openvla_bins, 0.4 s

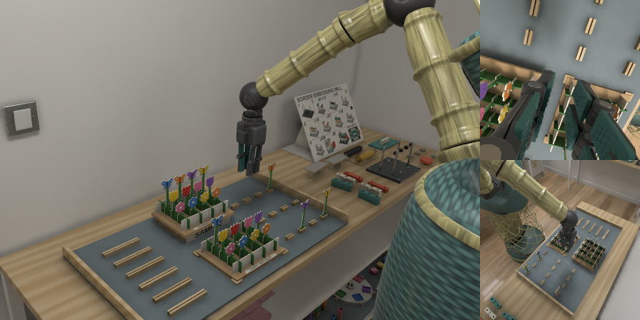R 28 21 1415, -6 91 42, 71 33 -62, 24. Base. Camera 833, 5 -91 -42

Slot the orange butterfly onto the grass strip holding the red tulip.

159 102 191 128 128 128 55 128 128 128
